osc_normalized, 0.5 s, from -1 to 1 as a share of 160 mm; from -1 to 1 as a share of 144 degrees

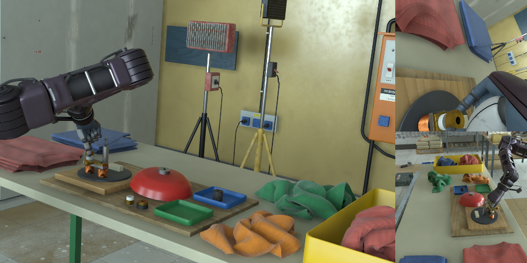R 501 4 106, 15 -21 -97, 79 62 -1, 10, tips 13 23 104, 13 55 105, 5 38 53, -9 36 47, -18 35 42. Base. Camera -645 -1061 505, 84 51 -20, 53 -84 7

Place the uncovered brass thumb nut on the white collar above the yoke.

[0.010, 0.002, -0.003, 0.000, -0.002, -0.438, 1.00, 0.000, 0.000, 0.000, 0.000, 0.000, 0.000, 0.000, 0.000, 0.000, 0.000, 0.000, 0.000, 0.000, 0.000, 0.000, 0.000, 0.000, 0.000]
